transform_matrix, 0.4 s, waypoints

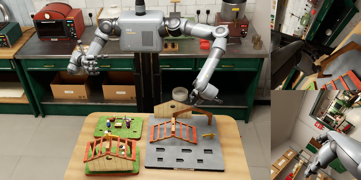R 614 -106 603, 12 98 17, 98 -15 13, 96, tips 17 -13 122, 29 106 123, 6 107 125, -18 107 121. L 410 351 195, -2 -41 -91, 100 6 -4, 22, tips 17 -27 124, 25 -66 125, 6 -66 125, -13 -40 67. Base. Camera 1660 284 1251, -78 -18 -60, -17 98 -7
right matrix: -0.149 0.981 0.124 0.614 -0.150 -0.147 0.978 -0.106 0.977 0.127 0.169 0.603; gripper: 0.096; thumb: 0.017 -0.013 0.122; index: 0.029 0.106 0.123; middle: 0.006 0.107 0.125; ring: -0.018 0.107 0.121
left matrix: -0.069 0.998 -0.015 0.410 0.910 0.056 -0.411 0.351 -0.409 -0.042 -0.912 0.195; gripper: 0.022; thumb: 0.017 -0.027 0.124; index: 0.025 -0.066 0.125; middle: 0.006 -0.066 0.125; ring: -0.013 -0.040 0.067
base: 0.000 0.000 0.000

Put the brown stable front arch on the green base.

right matrix: -0.149 0.981 0.124 0.614 -0.150 -0.147 0.978 -0.105 0.977 0.127 0.169 0.603
left matrix: -0.065 0.998 -0.009 0.406 0.912 0.056 -0.406 0.348 -0.404 -0.035 -0.914 0.162; index: 0.025 -0.066 0.124
